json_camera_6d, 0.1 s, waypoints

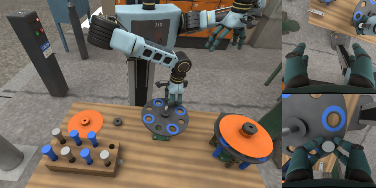R 152 36 728, -2 72 69, -12 -69 71, 24, tips 19 -21 131, 19 19 131, -19 19 130, -19 -20 131. L 356 -207 630, -2 72 69, -98 12 -16, 112, tips 19 66 131, 19 -66 131, -19 -66 131, -19 66 131. Base. Camera 1441, 2 -72 -69
{"right": {"position": [0.152, 0.036, 0.728], "rotation": [-0.992, 0.070, -0.101, -0.122, -0.689, 0.714], "gripper": 0.024, "thumb": [0.019, -0.021, 0.131], "index": [0.019, 0.019, 0.131], "middle": [-0.019, 0.019, 0.130], "ring": [-0.019, -0.020, 0.131]}, "left": {"position": [0.356, -0.207, 0.630], "rotation": [0.195, 0.684, -0.703, -0.981, 0.118, -0.156], "gripper": 0.112, "thumb": [0.019, 0.066, 0.131], "index": [0.019, -0.066, 0.131], "middle": [-0.019, -0.066, 0.131], "ring": [-0.019, 0.066, 0.131]}, "base": [0.000, 0.000, 0.000]}

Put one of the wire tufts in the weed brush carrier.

{"right": {"position": [0.152, 0.025, 0.718], "rotation": [-0.992, 0.074, -0.100, -0.123, -0.687, 0.716], "gripper": 0.034, "thumb": [0.019, -0.024, 0.132], "index": [0.019, 0.027, 0.131], "middle": [-0.019, 0.022, 0.131], "ring": [-0.019, -0.023, 0.132]}, "left": {"position": [0.355, -0.207, 0.629], "rotation": [0.195, 0.683, -0.704, -0.981, 0.119, -0.155], "gripper": 0.112, "thumb": [0.019, 0.066, 0.131], "index": [0.019, -0.066, 0.131], "middle": [-0.019, -0.066, 0.131], "ring": [-0.019, 0.066, 0.131]}, "base": [0.001, 0.000, -0.001]}
